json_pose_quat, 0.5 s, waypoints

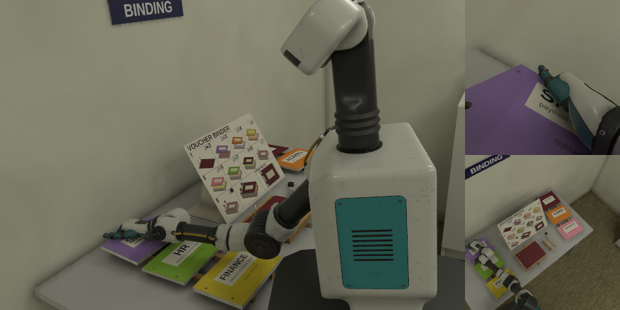R 717 -357 -11, 56 10 -82, 82 -22 53, 0, tips 61 97 79, 22 48 72, 5 48 69, -12 47 65, -30 50 71. Base. Camera 63 604 696, 24 -90 -36, -97 -23 -9
{"arm": {"position": [0.717, -0.357, -0.011], "rotation": [0.144, 0.737, 0.607, 0.259], "gripper": 0.000, "thumb": [0.061, 0.097, 0.079], "index": [0.022, 0.048, 0.072], "middle": [0.005, 0.048, 0.069], "ring": [-0.012, 0.047, 0.065], "little": [-0.030, 0.050, 0.071]}, "base": [0.000, 0.000, 0.000]}

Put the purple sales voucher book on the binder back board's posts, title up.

{"arm": {"position": [0.717, -0.357, -0.008], "rotation": [0.145, 0.737, 0.607, 0.261], "thumb": [0.064, 0.095, 0.079], "index": [0.023, 0.047, 0.067], "middle": [0.005, 0.047, 0.063], "ring": [-0.012, 0.046, 0.061], "little": [-0.030, 0.048, 0.068]}}
